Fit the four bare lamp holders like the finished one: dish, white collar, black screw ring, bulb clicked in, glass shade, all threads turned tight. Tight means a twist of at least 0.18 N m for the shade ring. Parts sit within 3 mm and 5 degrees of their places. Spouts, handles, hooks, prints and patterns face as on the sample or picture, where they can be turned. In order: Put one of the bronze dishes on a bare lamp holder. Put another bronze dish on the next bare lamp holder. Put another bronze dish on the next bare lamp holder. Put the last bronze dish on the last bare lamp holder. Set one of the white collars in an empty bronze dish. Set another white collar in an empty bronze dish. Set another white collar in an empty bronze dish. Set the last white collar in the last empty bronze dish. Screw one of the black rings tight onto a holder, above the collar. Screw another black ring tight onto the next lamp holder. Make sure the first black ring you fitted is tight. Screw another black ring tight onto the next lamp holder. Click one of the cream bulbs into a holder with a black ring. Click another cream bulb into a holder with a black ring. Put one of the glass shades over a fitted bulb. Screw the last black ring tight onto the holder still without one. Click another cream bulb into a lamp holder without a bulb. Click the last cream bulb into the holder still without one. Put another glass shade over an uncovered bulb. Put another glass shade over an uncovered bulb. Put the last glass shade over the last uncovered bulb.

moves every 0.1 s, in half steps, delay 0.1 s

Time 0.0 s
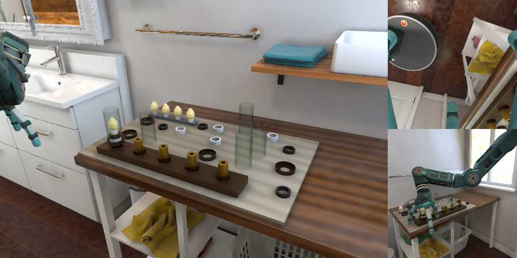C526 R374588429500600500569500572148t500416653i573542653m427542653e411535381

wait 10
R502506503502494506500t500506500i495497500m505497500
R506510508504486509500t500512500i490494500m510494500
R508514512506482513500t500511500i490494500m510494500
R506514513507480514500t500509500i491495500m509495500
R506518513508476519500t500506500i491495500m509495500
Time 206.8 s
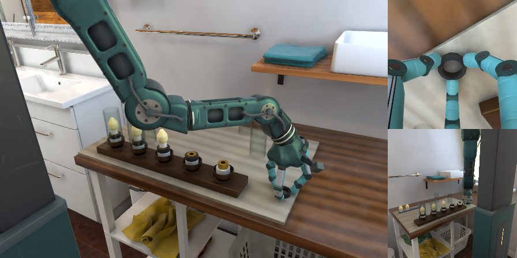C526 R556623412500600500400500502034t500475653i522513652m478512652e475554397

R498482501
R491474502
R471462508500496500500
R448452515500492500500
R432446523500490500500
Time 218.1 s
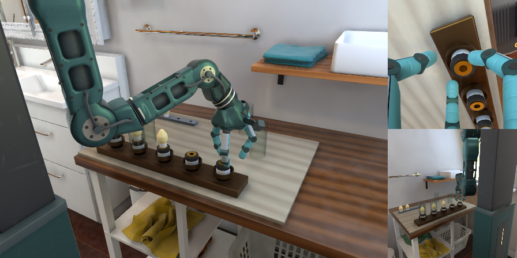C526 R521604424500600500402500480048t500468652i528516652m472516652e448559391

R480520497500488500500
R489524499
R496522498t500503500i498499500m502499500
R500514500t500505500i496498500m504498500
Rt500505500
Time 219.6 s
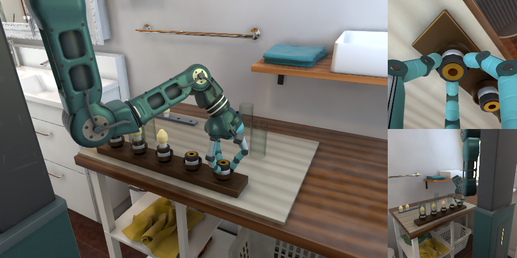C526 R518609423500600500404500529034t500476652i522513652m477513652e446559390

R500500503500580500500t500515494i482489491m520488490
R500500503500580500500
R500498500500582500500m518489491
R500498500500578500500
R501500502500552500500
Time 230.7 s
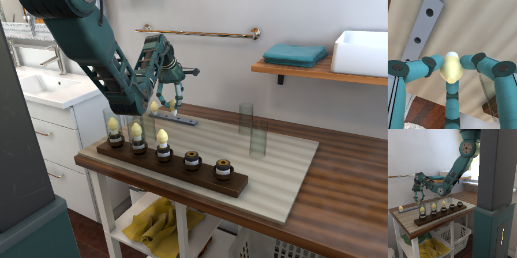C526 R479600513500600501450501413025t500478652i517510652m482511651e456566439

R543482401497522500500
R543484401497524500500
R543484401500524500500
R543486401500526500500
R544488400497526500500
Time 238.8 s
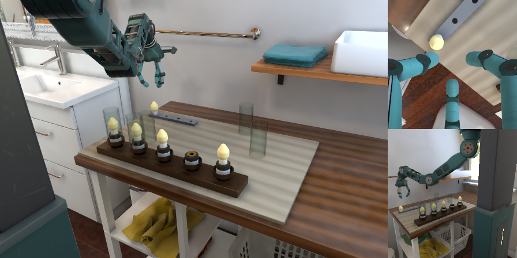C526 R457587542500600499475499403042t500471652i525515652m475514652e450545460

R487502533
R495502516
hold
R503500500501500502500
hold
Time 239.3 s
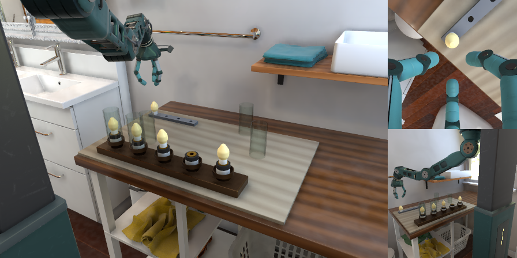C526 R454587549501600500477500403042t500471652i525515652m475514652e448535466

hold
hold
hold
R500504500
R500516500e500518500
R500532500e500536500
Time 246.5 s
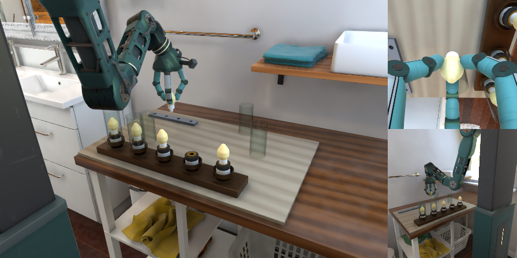C526 R480582479500600501412500453025t500479652i518510652m482510652e451551412

R530514418497538500500
R530514421498538501500
R530514424500538500500
R527512426499538498500
R525512428499538498500
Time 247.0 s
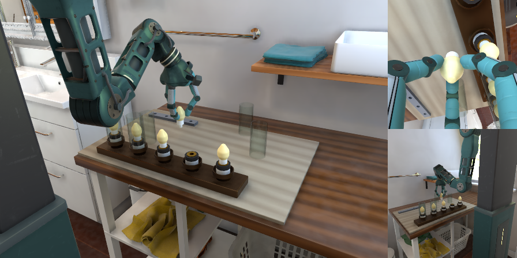C526 R488586457500600501401500487025t500479652i518510652m482510652e449554398

R526514432499538498500
R524516436498538501500
R520516444498532501500
R515518458499524498500t500512494i485492493m515490492
R509524475499514498500
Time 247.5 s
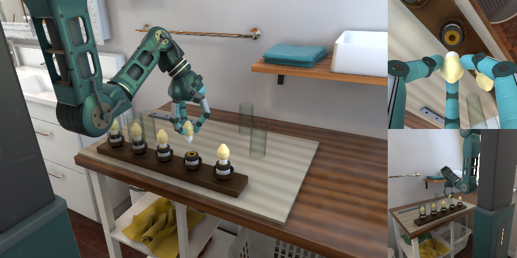C526 R495590440500600500402500521025t500479652i518510652m482510652e446554390

R504526489500506500500
R500516497500502500500
hold
hold
hold
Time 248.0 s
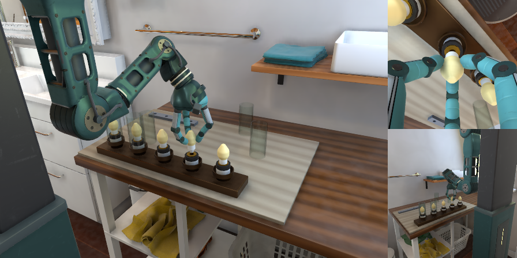C526 R496594436500600500404500528025t500479651i518510652m482510652e444554387

R500502500
R500506500
R500508500
R498508501
R500510500
R500510500
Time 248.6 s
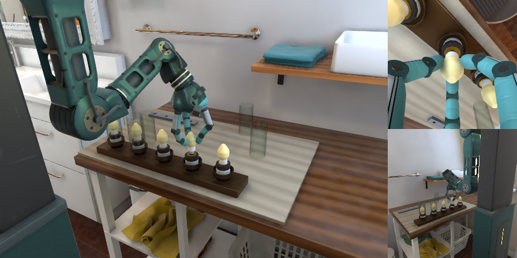C526 R496596436500600500404500528025t500479651i518510652m482510652e444554387

R500506500
hold
hold
R500506500t500514493i481490490m518488489
R500512500t500522488i472485481m528483481
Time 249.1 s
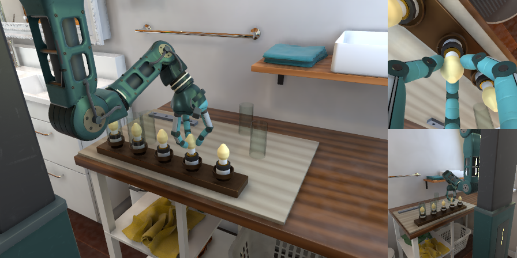C526 R496597436500600500404500528025t500479651i518510652m482510652e444554387

R500516500t500524487i470483479m530482479
R500516500i470483479m530482478
R500518500i470484480m530482479
R500522500i470484480m530482479
Ri470483479
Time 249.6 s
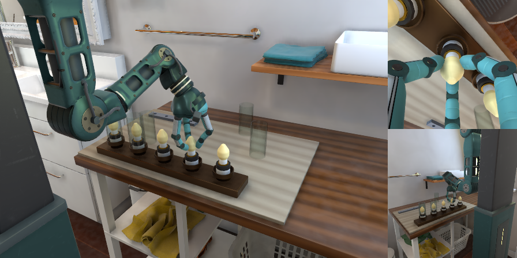C526 R496600436501600501404501528024t500480651i517510651m482510651e444554386

hold
R500514500
R500506500
R500500500
R500494500
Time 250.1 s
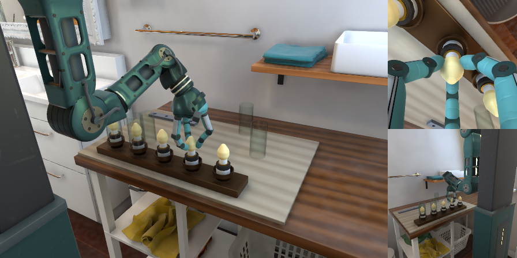C526 R496599436500600501404500528024t500479651i517510651m482510651e444554386

hold
hold
R500496500t500518491i476486485m524486485
Rt500506497i491495496m509495496
Rt500499500i501500500m499500500
R500494500t500499500
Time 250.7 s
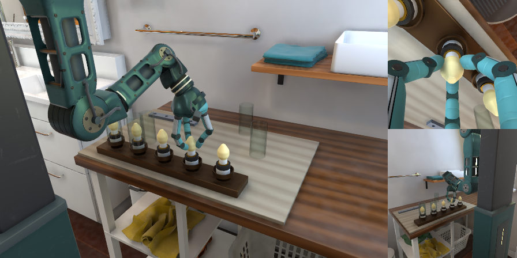C526 R496599436500600500404500528025t500479651i518510652m482510652e444554386

R500480500t500499500i501501500m499501500
R501462502t500501499i499499499m501499499
R505444509t500497500i502501500m498501500
R512436521502498499500t500490501i509505500m492505500
R527448545504498495500t500484502i514508501m486508501
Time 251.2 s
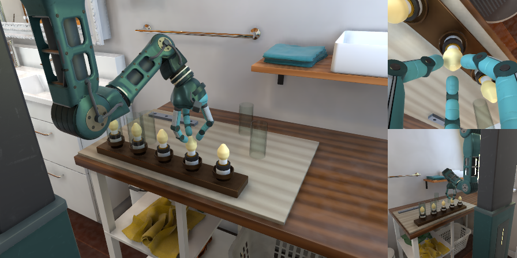C526 R496591437500600501404500528028t500477651i519511652m481511651e445554389

R543466565505496494500t500486501i514508501m486508501
R556486578506496495500t500491500
R565498584506494495500t500496500i505503500
R568506584508494494500
R566508583508496494500
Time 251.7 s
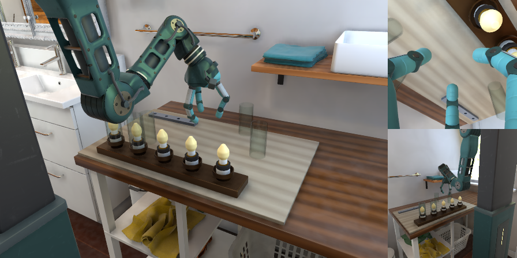C526 R508584454505600505403503524063t500460652i534520653m465520653e455553404

R565508584509496493500
R565510584509496493500
R565510584509496493500
R565510584508498494500
R565508584508498494500
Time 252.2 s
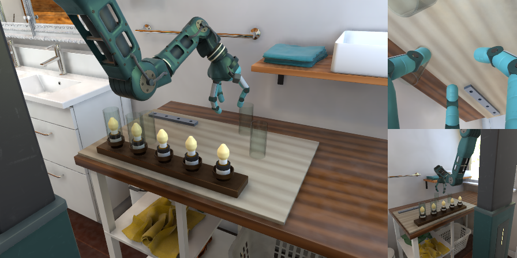C526 R526586477510599512402507521065t500459652i535520653m465520653e467546420

R564508582508498494500
R556510573508498494500
R547512560506498495500
R532514541505498496500
R518516524
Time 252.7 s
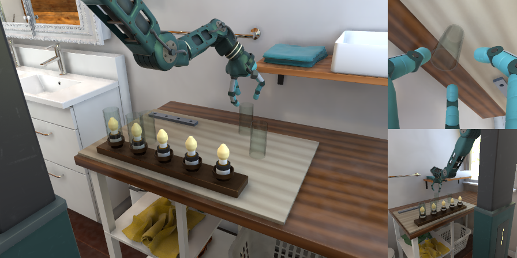C526 R542588497513597518402510519065t500459652i535520653m465520653e479533436

R506512508
R501504502502500499500
hold
hold
R498490497
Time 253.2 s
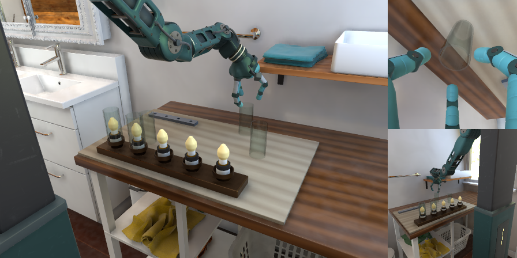C526 R544591500514597519402511519065t500459652i535520653m465520653e481530439

R495480491
R491482485500502500500
R488490481501506502500
R493486491501506502500
R500480503
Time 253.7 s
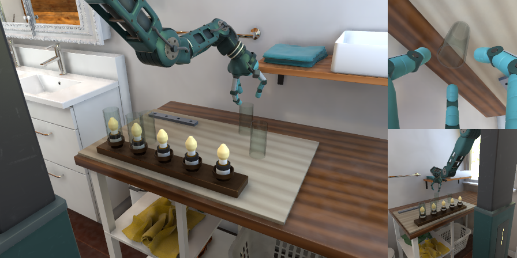C526 R543587497515597520403510521065t500459652i535520653m465520653e479533436

R507476515500504500500
R510478520
R509490518
R506502511
R504504505501500502500
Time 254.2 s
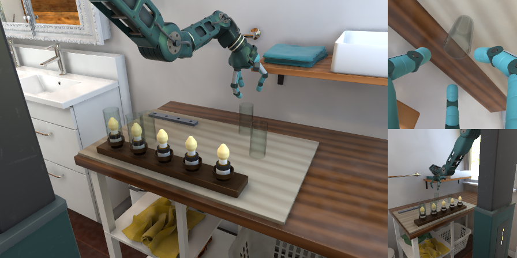C526 R544583500515597519403510524065t500459652i535520653m465520653e480529439

hold
R500500500
hold
R498502501
R500510500e500512500
R500526500e500526500
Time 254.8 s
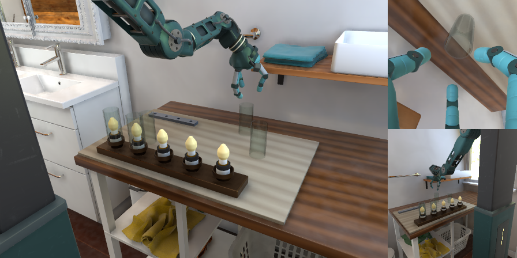C526 R544583501514597520403509524065t500459652i535520653m465520653e481528440

R500536500e500538500
R500534500e500536500
R500520500e500524500
hold
R500500500
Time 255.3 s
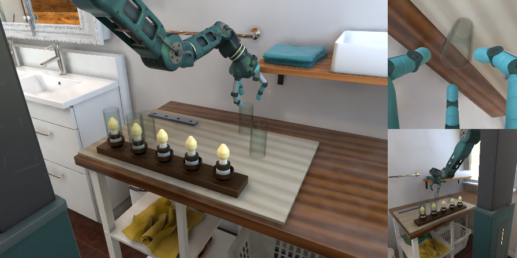C526 R544591501514597520403509524065t500459652i535520653m465520653e481536440

hold
hold
hold
R500512500
R500524500
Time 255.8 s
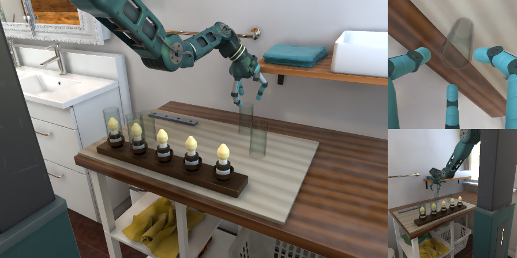C526 R544591501514597520403509524065t500459652i535520653m465520653e481536440

R500534500
R500536500t500503500i497499500m503498500
R500536500i497498499m504498499
R500532500t500507499i491495498m509495498
R500522500t500504500i497498500m503498500
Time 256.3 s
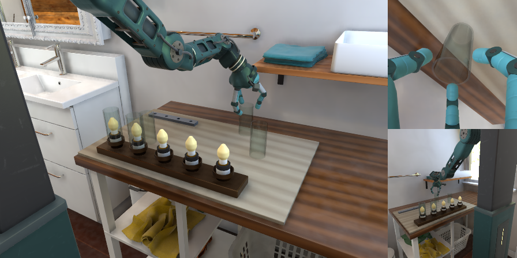C526 R544600501514597520403509524059t500462652i533519652m468519652e481535440

R500512500t500505500i497498501m503498501
Rt500504500i498499501m503499501
Rt500505500i496498500m504498500
Rt500501500i499499500m502499500
Rt500506498i491495497m509495497
Rt500512496i484491494m516491494
R500492500t500516494i480488491m520488491e500488500
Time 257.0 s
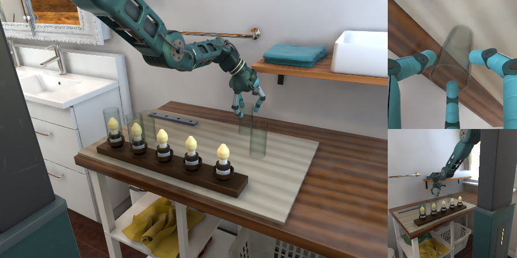C526 R544602501514597520403509524049t500467653i529517653m472516653e482535441

R500474500i481489492e500472500
R500458500m518489492e500460500
R499454498e500456500
R499462498e500462500
R500478500e501478502
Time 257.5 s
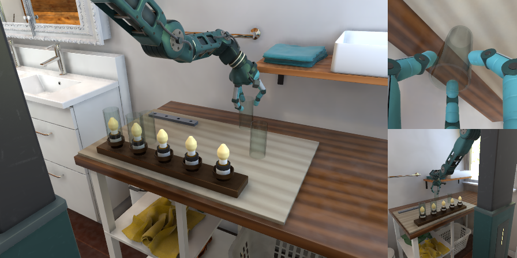C526 R544595501514597520403509524046t500468652i528516652m473515652e482527441

hold
hold
hold
hold
R494486489500504500500
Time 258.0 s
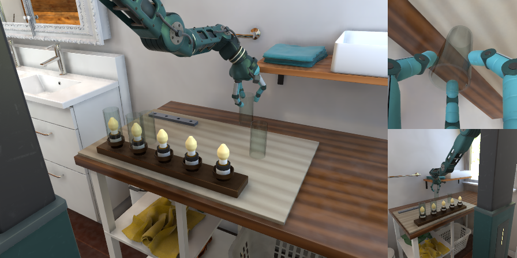C526 R544592501514597520403509524046t500468652i528516652m473515652e482525441

R487474477500510500500
R475468458500518500500
R465464439500526500500
R458462423500528500500
R458462413499524498500
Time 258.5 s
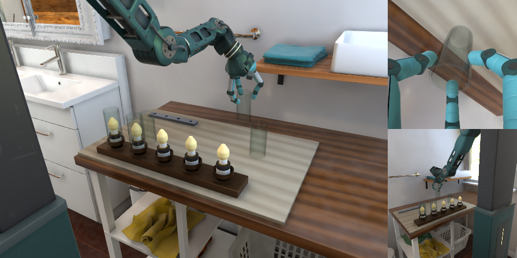C526 R540586493517597518407509536046t500468652i528516652m473515652e476533434

R463464410497516500500
R466464407498508501500
R470460409
R472458408
R475456408
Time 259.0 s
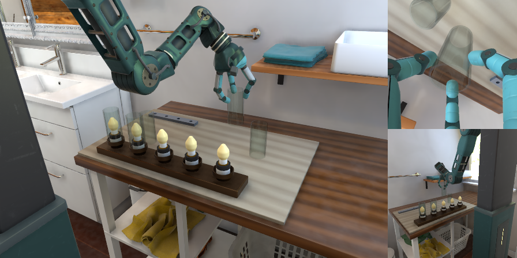C526 R530576469519597516412510547046t500468652i528516652m473515652e467544418

R475456408500502500500
R475458408499508498500
R476462407497510500500
R475476406498512501500
R475492406498514501500i482488492
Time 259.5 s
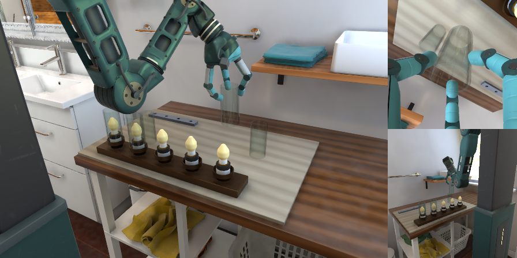C526 R523565445521597515415510551046t500468652i528516652m473515652e460549405

R476508417499514498500i482488492
R481520433499512498500i482488492
R487520454500508500500i482488492
R494516472498506501500i482488492
R497508487i482488492
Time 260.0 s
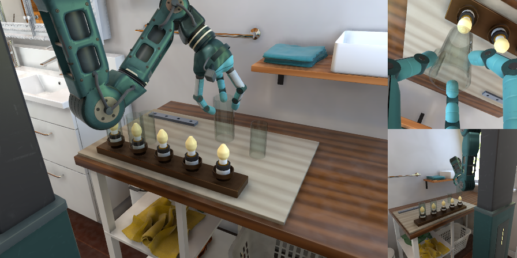C526 R517567425522597513420510560046t500468652i528516652m473515652e450552393

Ri482488492
Ri482488492
Ri482488492
Ri482488492
R497502500i482487492
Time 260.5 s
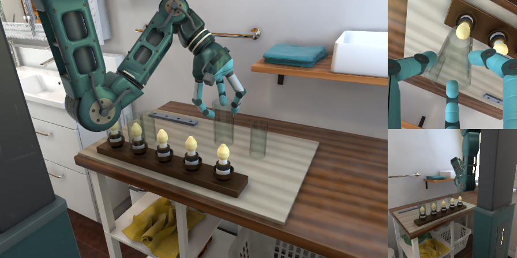C526 R517568423522597512421510561046t500468652i528516652m473515652e449552392

R497506500i482487492
R497516500i482487492
R497528500i482487492
R499538498i482487492
R500540500i482487492
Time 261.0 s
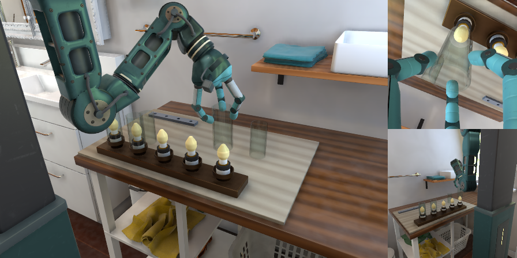C526 R516572423522597512421510561046t500468652i528516652m473515652e447552391

R500530500i482487492
R500518500i482487492
R500508500i482487492
Ri482487492
Ri482487492
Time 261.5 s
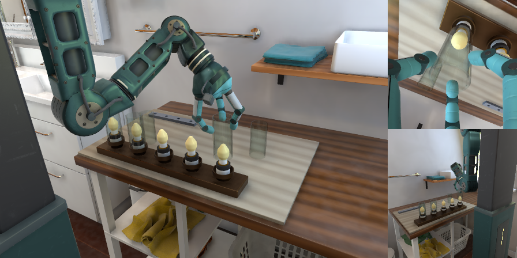C526 R517578423522597512421510561046t500468652i528516652m473515652e444552388

Ri482487492
R500502500i482487492
R499516498i482487492
R499530498i482487492
R499538498i482487492
R500538500i482487492
R500530500i482487492
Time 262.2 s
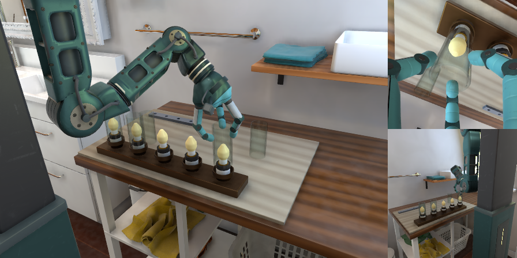C526 R516585423522597512421510561046t500468652i528516652m473515652e442552387

R500520500i482487492
R500514500i482487492
R500512500i483487492
R500508500i483487492
Ri483486492
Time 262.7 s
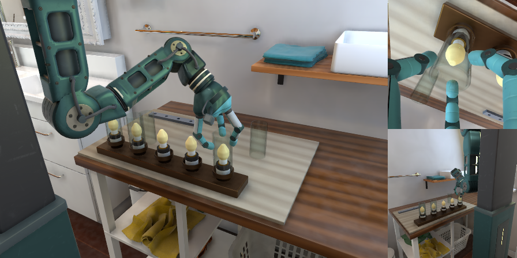C526 R516590423522597512421510561046t500468652i528516652m473515652e441552386

Ri483486492m517489492
Ri483486492m517489492
R500500500t500511497i487490495m513492495
R500504500t500504499i495496499m505497499
R498506501t500499500i501500500m499500500
Rt500499500m499501500
R499502498t500498500i502501500m499501500
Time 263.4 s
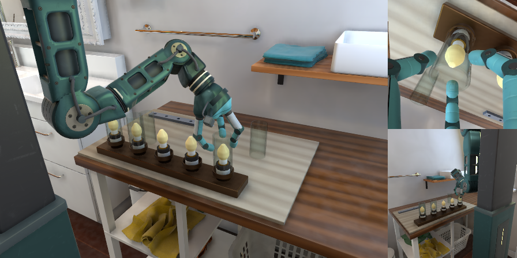C526 R517591423522597512421510561049t500467652i529517653m472516653e441552385

Rt500498500i502501500m498501500
Rt500495500i505503500m494503500
Rt500493500i505503500m493504500
Rt500495500m495503500
hold
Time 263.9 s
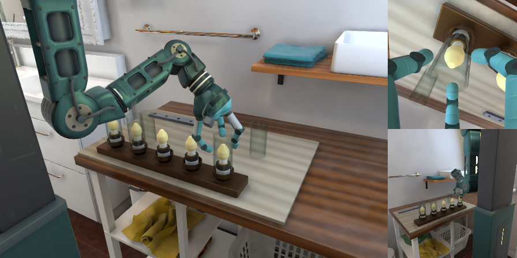C526 R516591423522597512421510561060t500461652i533519652m467519653e441552385

R500496500i501501500
R500484500
R501472502
R501464502
R500460500
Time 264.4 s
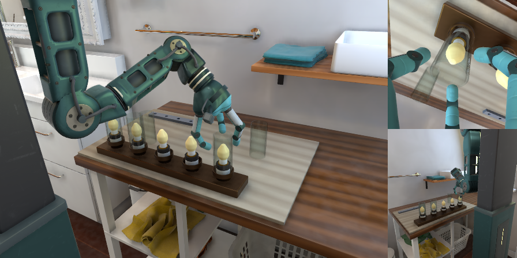C526 R516588423522597512421510561065t500459652i535520652m465520653e441552386

R501460502
R505462506
R512468516500500503500
R520474525498498504500t500501500i499499500m501499500
R530482535496496505500t500504499i495497499m506497499
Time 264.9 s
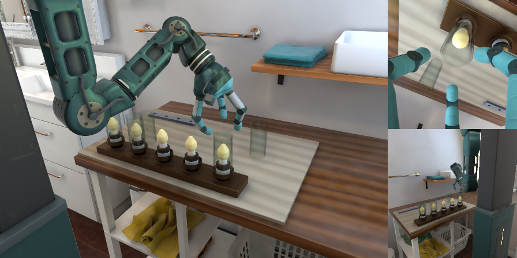C526 R518578424521597512421510561065t500459652i535520652m465520653e446552390

R539490543496496508500t500501500i499500500m501500500
R548502556495496509500
R556514566493498511500
R561524572491498512500
R564532577493498513500
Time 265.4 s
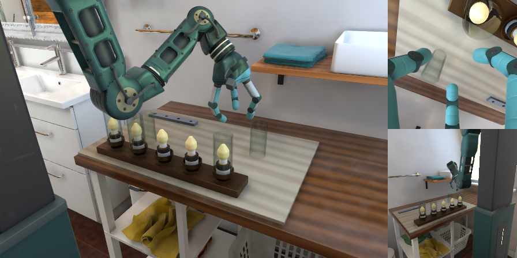C526 R528577437514599508419507558062t500460652i534520652m466520653e461549403

R566538578494498512500
R562540573493498511500
R552540564495498509500
R542540551498500507500
R527536532500500503500
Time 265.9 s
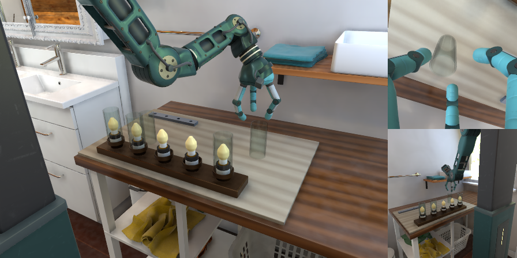C526 R544587457502600501417501556063t500460652i534520652m466520653e481538422

R512528516500500500500
R504516505
hold
hold
R500500500
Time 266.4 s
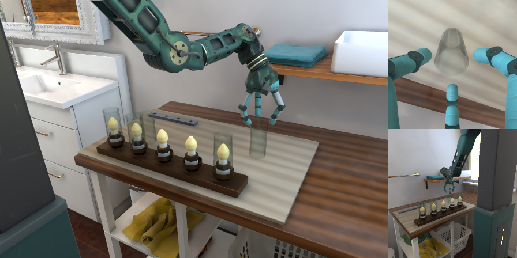C526 R548593461500600500417500556063t500460652i534520652m466520653e485533426

R500502500
R501514502
R501530502t500503500i498499500m503499500
R501536502t500502500i497498500
R500536500t500506499i492495498m508495498
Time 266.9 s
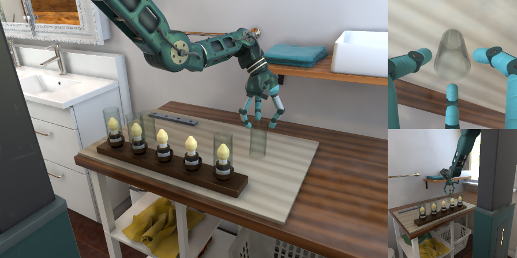C526 R548597461500600500418500557060t500462652i534519652m467519653e485533427

R500528500t500504500i497498500m503498500
R500516500t500504500i496498500m504498500
R500506500t500504501i497499501m503498501
Rt500504500
Rt500502499i497498499m503498499
Rt500508497i490494496m511494496
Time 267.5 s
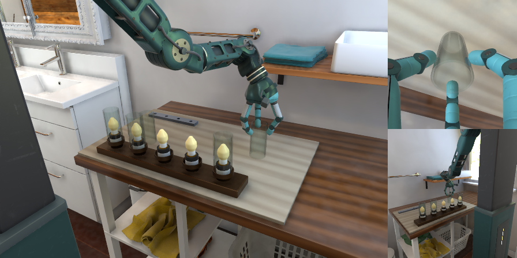C526 R549602462501600500417500556049t500467653i528516653m472516653e486532427

Rt500514495i483490492m518490492
Rt500515495i481489492m519489492
R500498500
R500496500
R497486500i482490493
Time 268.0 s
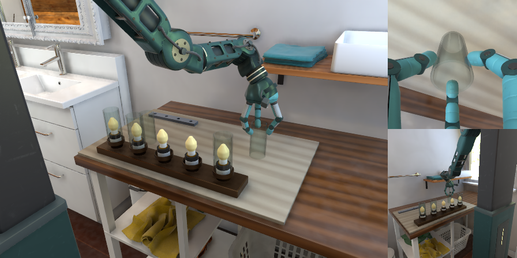C526 R548602462500600500417500556046t500468652i527516652m473515652e486532427

R496474498500498500500
R484458492498494501500
R464440483498486501500
R442432471500478500500
R429432464500474500500
